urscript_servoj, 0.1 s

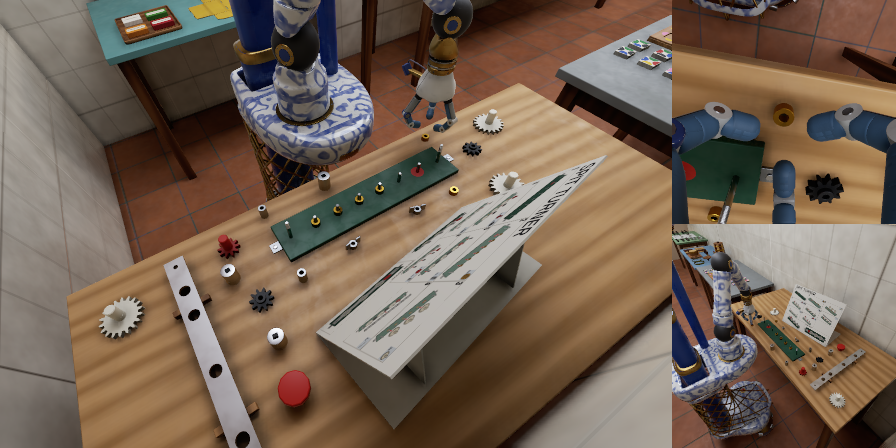R joints -34 14 11 131 -5 36 -22, 302 230 885, 1 -1 -100, 34 94 0, 39, tips 0 -28 133, 24 13 132, -24 14 133. Torso joints 498. Base. Camera 771 -299 1423, -51 26 -82, 52 86 -5
servoj([-0.5949, 0.2401, 0.1838, 2.2784, -0.0872, 0.6276, -0.3835])
rq_move(186)
set_thumb([0.000, -0.028, 0.133])
set_index([0.024, 0.013, 0.132])
set_middle([-0.024, 0.014, 0.133])
set_torso([0.498])
set_base([0.000, 0.000, 0.0000])

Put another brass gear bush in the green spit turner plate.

servoj([-0.5930, 0.2959, 0.1797, 2.2941, -0.0938, 0.5557, -0.3818])
set_thumb([0.000, -0.027, 0.133])
set_middle([-0.023, 0.013, 0.133])
set_base([0.000, 0.000, -0.0001])
